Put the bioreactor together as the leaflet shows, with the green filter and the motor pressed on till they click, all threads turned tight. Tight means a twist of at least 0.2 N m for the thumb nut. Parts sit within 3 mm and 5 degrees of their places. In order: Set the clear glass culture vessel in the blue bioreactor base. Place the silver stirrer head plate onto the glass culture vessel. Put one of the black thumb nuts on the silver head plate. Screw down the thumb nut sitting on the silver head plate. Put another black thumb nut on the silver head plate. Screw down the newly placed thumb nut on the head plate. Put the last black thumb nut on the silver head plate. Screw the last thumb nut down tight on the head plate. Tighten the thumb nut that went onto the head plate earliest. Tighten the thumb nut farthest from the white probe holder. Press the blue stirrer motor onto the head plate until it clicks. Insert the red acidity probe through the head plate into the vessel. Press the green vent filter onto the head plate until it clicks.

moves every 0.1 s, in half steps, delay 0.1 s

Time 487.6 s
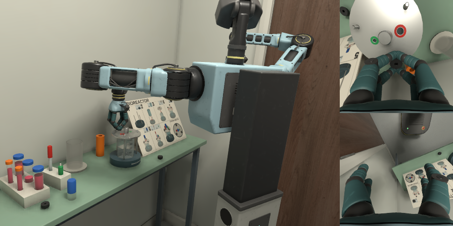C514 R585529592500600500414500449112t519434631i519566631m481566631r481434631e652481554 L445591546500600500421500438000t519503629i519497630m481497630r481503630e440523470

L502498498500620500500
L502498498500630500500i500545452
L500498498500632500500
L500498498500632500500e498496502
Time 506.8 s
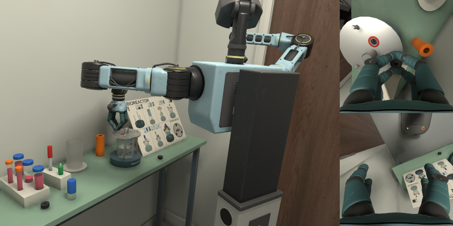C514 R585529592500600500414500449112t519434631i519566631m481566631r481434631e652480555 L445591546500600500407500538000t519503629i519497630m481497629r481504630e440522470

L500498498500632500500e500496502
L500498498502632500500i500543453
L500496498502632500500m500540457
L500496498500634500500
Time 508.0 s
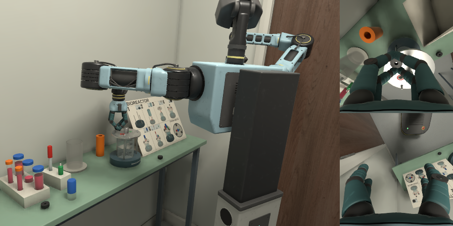C514 R585529592500600500414500449112t519434631i519566631m481566631r481434631e652480554 L445591546500600500597500524000t519500627i519494631m481500627r481505630e440522470

L500498498500632500500
L500498498500634500500r500456453
L502498498500634500500
L502498498500632500500t500473479i500546451m500537462r500455453
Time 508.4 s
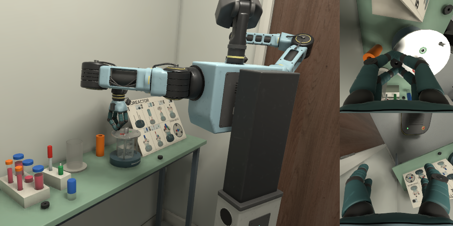C514 R585529592500600500414500449112t519434631i519566631m481566631r481434631e652480554 L445591546500600500583500444000t519500627i519493632m481500627r481506631e440522470

L500498498500632500500t500481487i500539466m500529475r500462468e499496504
L500498498500626500500t500498499i500517489m500508496r500484490
L502498498500588500500t499512504i500496499m500489504r500504499
Lt499513504i500494499m500487504r500505499
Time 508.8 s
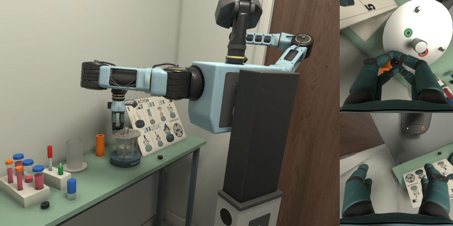C514 R585529592500600500414500449112t519434631i519566631m481566631r481434631e652480554 L445591546500600500515500401000t519501627i519492632m481500627r481508632e440522470

hold
L500498498t500507502i500494501m500491502
Lt500502500
L500498498500494500500i500499500m500498500
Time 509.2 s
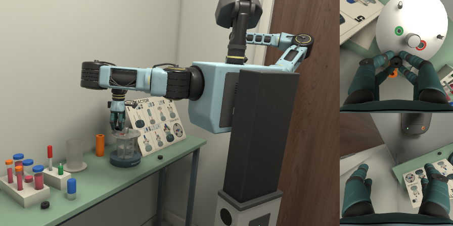C514 R585529592500600500414500449112t519434631i519566631m481566631r481434631e652480554 L445591546500600500497500400010t518514631i519487631m481488631r481513631e440522470

L500498498500458500500t500499500
L501500496500418500500m500501500
L501500496500390500500
L502500498500382500500
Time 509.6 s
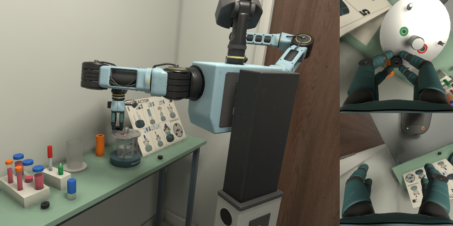C514 R585529592500600500414500449112t519434631i519566631m481566631r481434631e652480554 L445591546500600500520500402011t519514631i519486631m481486631r481513631e440522470

L502498498500380500500e499496504
L502498498500380500500
L500498498500380500500
L500498498500378500500
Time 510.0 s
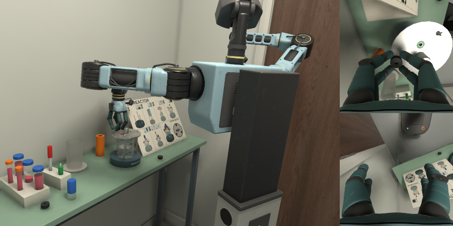C514 R585529592500600500414500449112t519434631i519566631m481566631r481434631e652480554 L445591546500600500581500442011t519514631i519486631m481487631r481513631e440522470

L500500498500378500500
L500500498500380500500
L502500498500380502500e500496502
L502498498500380502500
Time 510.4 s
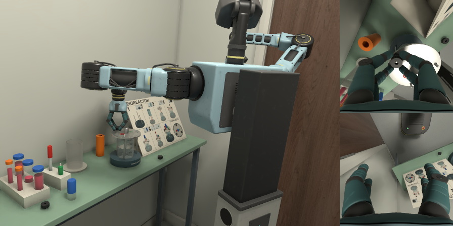C514 R585529592500600500414500449112t519434631i519566631m481566631r481434631e652480554 L445591546501600500599499514011t519514631i519486631m481487631r481513631e440523470

L502498498500380500500
L500498498500380500500
L500498498500378500500
L500498498500378500500e500498502
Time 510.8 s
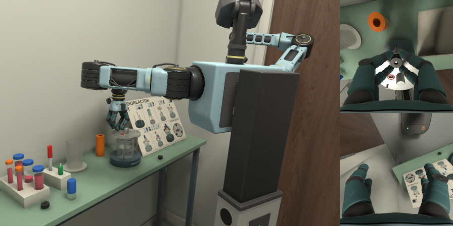C514 R585529592500600500414500449112t519434631i519566631m481566631r481434631e652480554 L445591546500600500562500578011t519514631i519486631m481487631r481513631e440522470

L500500498500380500500
L500500498500380500500
L502500498500380500500
L502498498500380500500e499498504
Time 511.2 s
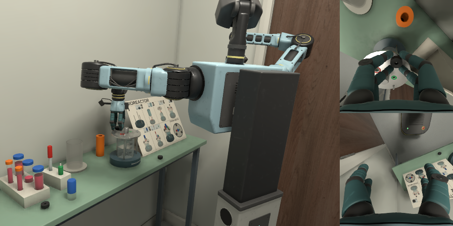C514 R585529592500600500414500449112t519434631i519566631m481566631r481434631e652480554 L445591546500600500491500600011t519514631i519486631m481487631r481513631e440522470

L502498498500380500500
L500498498500392500500t500495500i500505500m500505500r500496500
L500498498500464500500
L500500498500544500500t500494500i500505500r500496500
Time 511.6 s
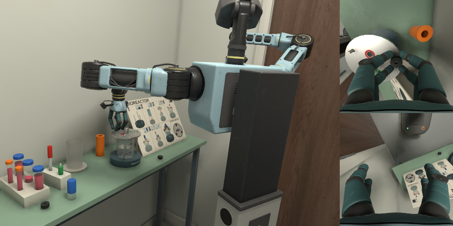C514 R585529592500600500414500449112t519434631i519566631m481566631r481434631e652481554 L445591546500600500426500568009t519512631i519487631m481487631r481513631e440522470

L500500498500598500500t500494500i500505500m500505500r500496500
L500500498500616500500i500505500m500505500r500496500e499496504
L502498498500620500500r500496500
L502498498500620502500t500492496i500512494m500510495r500490495
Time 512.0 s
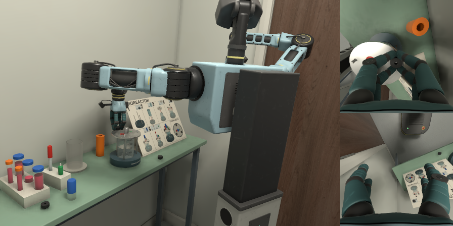C514 R585529592500600500414500449112t519434631i519566631m481566631r481434631e652481554 L445591546500600500460500592000t519505632i519492632m481493631r481508631e440522470

L500498498502622500500t500478486i500532478m500530479r500469479
L500500498502622500500t500468475i500545458m500543459r500457460
L500498498500620500500t500466471i500547451m500544453r500455453
L500498498500620500500t499467472e499496504
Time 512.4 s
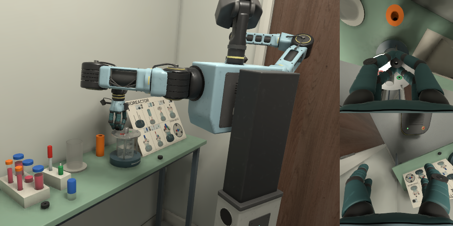C514 R585529592500600500414500449112t519434631i519566631m481566631r481434631e652481554 L445591546500600500535500594000t519503630i519494631m481496630r481506630e440522470

L500498498500620500500t499468473
L500498498502622500500
L500498498502622500500
L500498498500620500500r500456454
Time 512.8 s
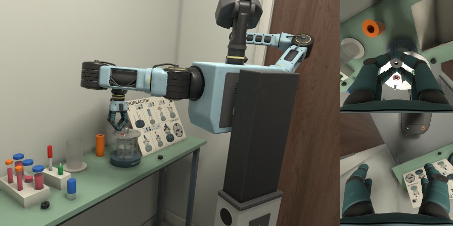C514 R585529592500600500414500449112t519434631i519566631m481566631r481434631e652481554 L445591546500600500590500544000t519502629i519494631m481497630r481505630e440522470

L500498498500620500500t500467473
L500498498500620500500e499496504
L500498498500622500500
L502498498500622500500
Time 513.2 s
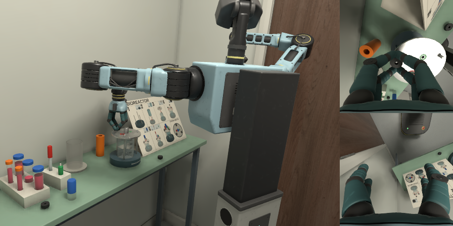C514 R585529592500600500414500449112t519434631i519566631m481566631r481434631e652481554 L445591546500600500596500470000t519502629i519494631m481497630r481505630e440522470

L502498498500620500500
L500498498502620500500t499468474i500546452m500543455r500456455
L500498498502620500500t499476483i500539467m500535469r500463469
L502498498500614500500t499495496i500516490m500513491r500486491e499496504
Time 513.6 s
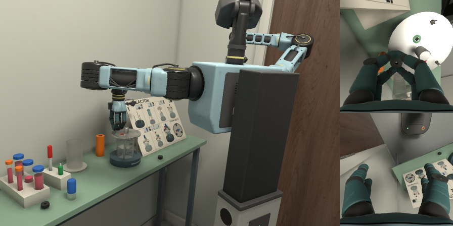C514 R585529592500600500414500449112t519434631i519566631m481566631r481434631e652481554 L445591546500600500549500413000t519502629i519494631m481497630r481505630e440522470

L502498498500580500500t499509501i500496499m500493500r500505500
Lt500510501i500493500m500491501r500508501
hold
Lt500505501m500494501
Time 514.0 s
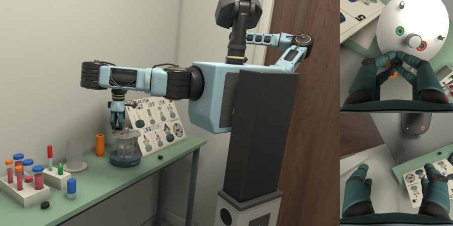C514 R585529592500600500414500449112t519434631i519566631m481566631r481434631e652481554 L445591546500600500497500400002t519509630i519491630m481492630r481509630e440522470

L500498498t500502501m500497501
L500496498
L500484498
L502466498t500505500i500494500m500494500r500506500
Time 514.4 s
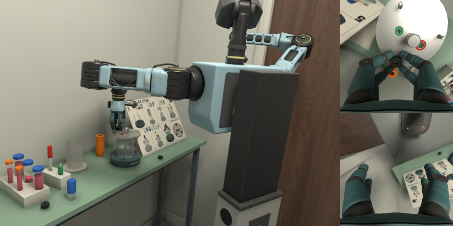C514 R585529592500600500414500449112t519434631i519566631m481566631r481434631e652481554 L445590546500600500497500400011t519514631i519487631m481486631r481513631e440522470

L506444499t500512500i500487500m500488500r500513500
L512428498500498500500
L526430499500496500500
L540444499498492500500r500503500
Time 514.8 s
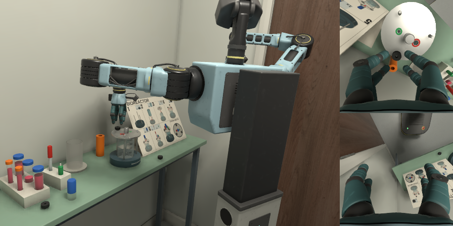C514 R585529592500600500414500449112t519434631i519566631m481566631r481434631e652481554 L447580546500600501498501400032t519525632i519476631m481476631r481524631e440519469

L560464504498488500500
L578480504500484500500
L594496507500482500500
L602508506500480500500e509492538
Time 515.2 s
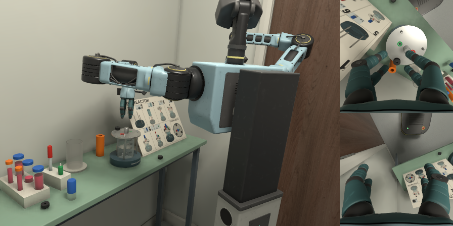C514 R585529592500600500414500449112t519434631i519566631m481566631r481434631e652481554 L458574547500600500506500400036t519526631i519474631m481474631r481526631e440517471

L602520506500480500500
L598530505500480498500
L588540504500480498500
L580550503500480498500
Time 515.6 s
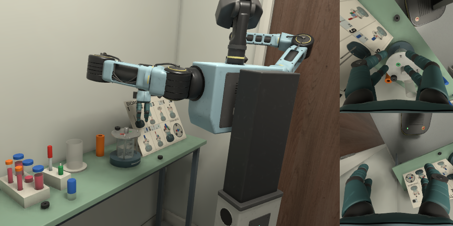C514 R585529592500600500414500449112t519434631i519566631m481566631r481434631e652481554 L476578548499600500518500402036t519526631i519474631m481474631r481526631e442516479

L570562503500480498500
L562572502500480498500
L552582501500480498500
L544590500502480500500
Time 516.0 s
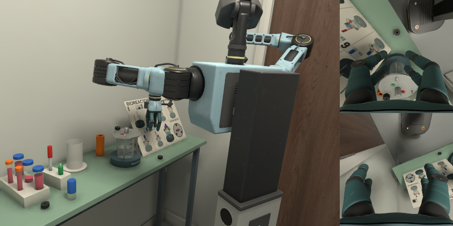C514 R585529592500600500414500449112t519434631i519566631m481566631r481434631e652481554 L489590550500600500531500405036t519526631i519474631m481474631r481526631e445520487

L532600500502482500500
L524602499502482500500e519544527
L514594498502488498500e516540518
L506580499502492498500
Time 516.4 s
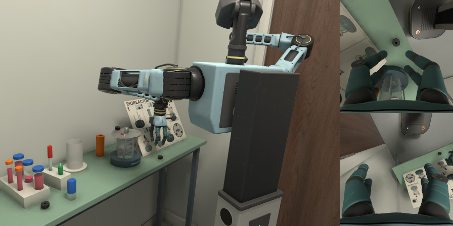C514 R585529592500600500414500449112t519434631i519566631m481566631r481434631e652481554 L495608550500600499542500409036t519526631i519474631m481474631r481526631e448529493

L502558498
L501540496
L501524496
L500514498
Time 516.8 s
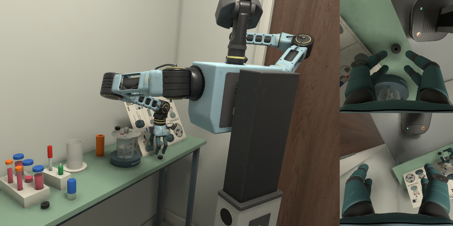C514 R585529592500600500414500449112t519434631i519566631m481566631r481434631e652481554 L496618550500600500544500410036t519526631i519474631m481474631r481526631e450534495

hold
hold
L498500498
hold
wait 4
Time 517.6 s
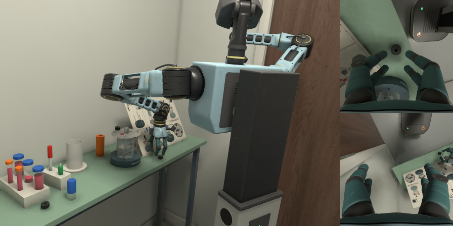C514 R585529592500600500414500449112t519434631i519566631m481566631r481434631e652481554 L495620550500600500544500410036t519526631i519474631m481474631r481526631e451535495

L498500498
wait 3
L499504496500490500500
L499510494500480500500
L499520494500478500500
L499526494500482500500
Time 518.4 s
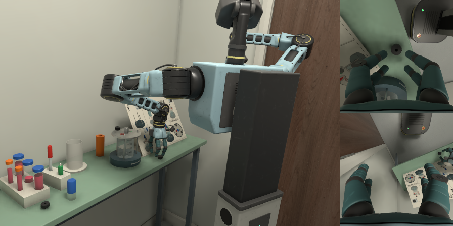C514 R585529592500600500414500449112t519434631i519566631m481566631r481434631e652481554 L495621550500600500551500414036t519526631i519474631m481474631r481526631e451536495

L501528496500488500500
L500524498
L500518498
L500512498
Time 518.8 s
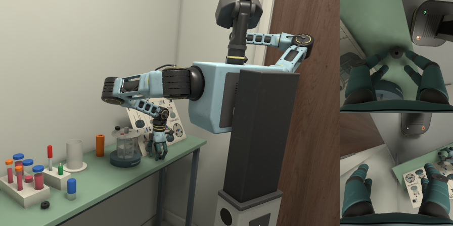C514 R585529592500600500414500449112t519434631i519566631m481566631r481434631e652481554 L495626549500600500556500417036t519526631i519474631m481474631r481526631e452538495

hold
hold
hold
Lt500494500i500505500m500506500r500495500
hold
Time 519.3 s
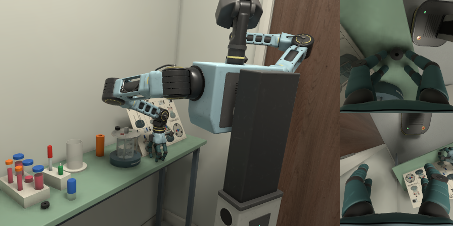C514 R585529592500600500414500449112t519434631i519566631m481566631r481434631e652481554 L495627549500600500556500417035t519526631i519474631m481474631r481526631e452539495

Lt500494500i500505500m500506500r500495500
Lt500496500i500505500m500504500r500495500
Lt500495498i500506498m500507498r500494498
Lt500489496i500516495m500516494r500484495
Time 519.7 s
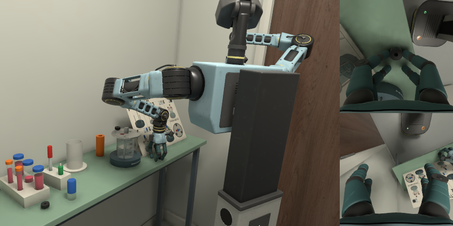C514 R585529592500600500414500449112t519434631i519566631m481566631r481434631e652481554 L495627549500600500556500417023t519519632i519480631m481481631r481519631e452539495

Lt500486495i500520493m500519492r500481493
Lt500489496i500517494m500513495r500487495
Lt500491497i500514495m500503499r500498499
Lt500494498i500510497m500498501r500502501
Lt500495499i500508498m500496502r500504502
Lt500497499i500506498m500494502r500505502
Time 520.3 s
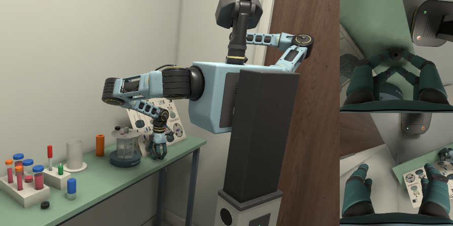C514 R585529592500600500414500449112t519434631i519566631m481566631r481434631e652481554 L495627549500600500556500417020t519517630i519481631m481494627r481508627e452539495

L498490498t500498500i500504499m500494503r500506502
L498476498m500495502r500506502
L498454498500492500500t500498500i500503499m500496501
L499432496500478500500r500503501
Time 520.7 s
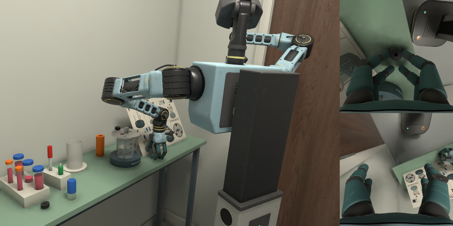C514 R585529592500600500414500449112t519434631i519566631m481566631r481434631e652481554 L495626549500600500556500417021t519518631i519480631m481487630r481514630e451538495

L497414496500458500500i500502499m500498500r500502500
L497408496500436500500t500498499r500502500
L493406495500418500500
L491406495500408500500t500499500m500499501
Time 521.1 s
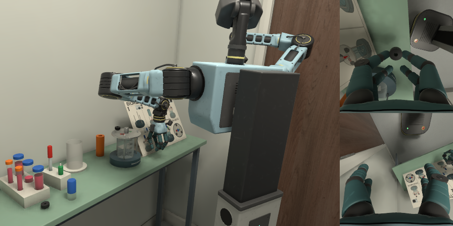C514 R585529592500600500414500449112t519434631i519566631m481566631r481434631e652481554 L495612549500600500574500433022t519518631i519479631m481485630r481517630e448533492

L485406492498406500500t500497500i500506499m500501500r500498500e486462482
L481408491498406500500t500495498i500510497m500506498r500494498e487462480
L477412489498408500500t500495498i500508498m500505498r500495498e487462478
L472416486500410500500i500506499m500502500r500498500
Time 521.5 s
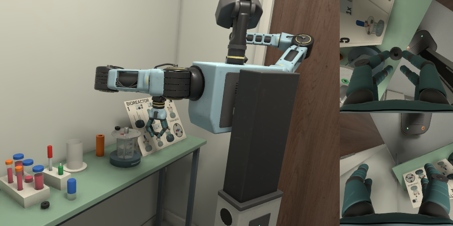C514 R585529592500600500414500449112t519434631i519566631m481566631r481434631e652480554 L492595548500600500599500484021t519518631i519480631m481486630r481515630e446526488

L464426483500414500500t500497500i500505499m500499501r500501501
L458436482498420500500i500505499m500498501r500502501
L452452479498426500500t500498500i500504499m500498501r500502501
L448464479498432500500m500498500r500502500
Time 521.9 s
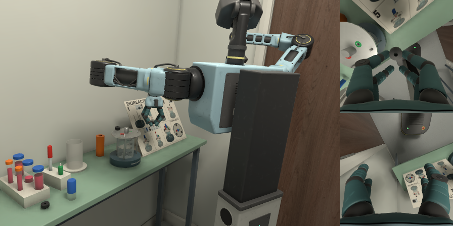C514 R585529592500600500414500449112t519434631i519566631m481566631r481434631e652481554 L486581546500600501592500538021t519518632i519480631m481488630r481514630e443521482

L449480477500442502500
L454494480500456502500i500503499m500498500r500502500
L464514483500468502500
L475534489500476500500t500498499
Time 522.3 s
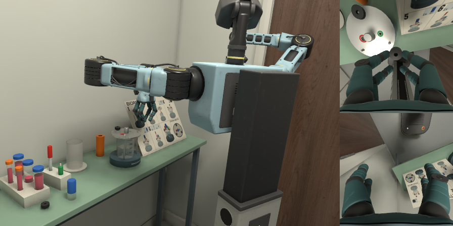C514 R585529592500600500414500449112t519434631i519566631m481566631r481434631e652481554 L477576542500600500572500570021t519518632i519480631m481486630r481516630e441519474

L487542492500484500500
L495540495
L498530498
L500520498m500499501
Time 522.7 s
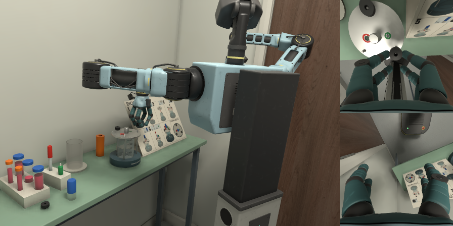C514 R585529592500600500414500449112t519434631i519566631m481566631r481434631e652481554 L473583541500600500563500578022t519518631i519480631m481485630r481517630e440522472

L502512498
hold
hold
hold
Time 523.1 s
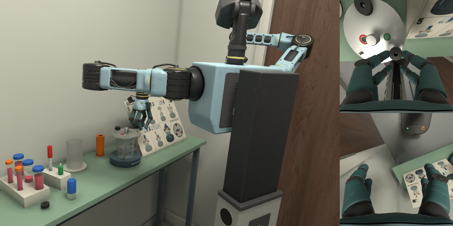C514 R585529592500600500414500449112t519434631i519566631m481566631r481434631e652481554 L474586541500600500563500578022t519518631i519480631m481484631r481517630e440523472

L500506498
L503516496
L503522496
L503520496e500500502
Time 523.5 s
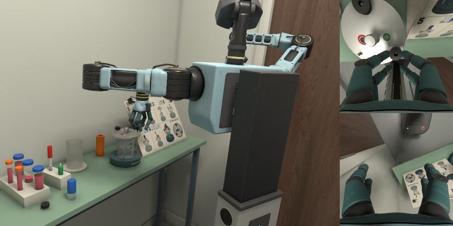C514 R585529592500600500414500449112t519434631i519566631m481566631r481434631e652481554 L474588541500600500563500578022t519518631i519480631m481484631r481517630e440523472

L500514498
hold
hold
hold
Lt500499500i500501500
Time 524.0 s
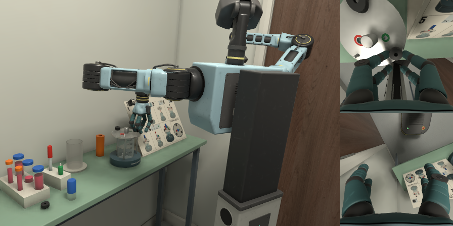C514 R585529592500600500414500449112t519434631i519566631m481566631r481434631e652481554 L474590541500600500563500578022t519518631i519479631m481484631r481517630e440524473

Lt500499500i500500501
Lt500502500i500498500m500498500r500502500
Lt500504500i500496500m500495500r500505500
Lt500506499i500494499m500493500r500506500
Lt500505500i500497500m500494500
Lt500502500i500500499r500503501
Li500501500
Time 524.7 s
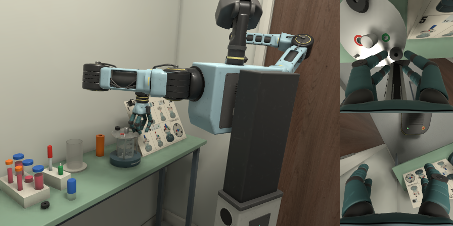C514 R585529592500600500414500449112t519434631i519566631m481566631r481434631e652481554 L474590541500600500563500578033t519524631i519475631m481478631r481522630e440524473

hold
Lr500501500
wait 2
L494500503
L485500510t500495500i500505500m500505500r500495500
L480502513
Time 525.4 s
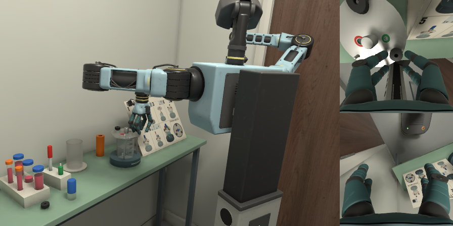C514 R585529592500600500414500449112t519434631i519566631m481566631r481434631e652481554 L473590541500600500563500578032t519524631i519476631m481476631r481524631e440524473

L480502513t500495500i500505500m500505500r500495500
L487502508t500495500i500505500m500505500r500495500
Li500505500m500505500r500495500
Lt500495498i500506498m500507498r500493498
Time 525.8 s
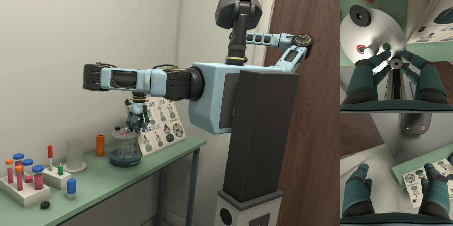C514 R585529592500600500414500449112t519434631i519566631m481566631r481434631e652481554 L470591544500600500563500578018t519517631i519482631m481482631r481518631e440524474

Lt500486494i500520491m500520491r500480491
Lt500496500i500504500m500504500r500496500
Lm500500502r500500502
Lt500507503i500497504m500498504r500502504
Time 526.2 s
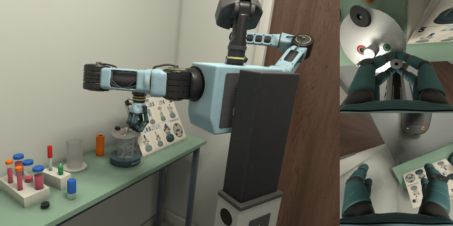C514 R585529592500600500414500449112t519434631i519566631m481566631r481434631e652481554 L470591544500600500563500578001t519509629i519492628m481492629r481508629e440524474

Li500501502m500501502r500499502
Li500503501m500504501r500497501
Li500505500m500505500r500495500
Lt500499500m500504499r500496499
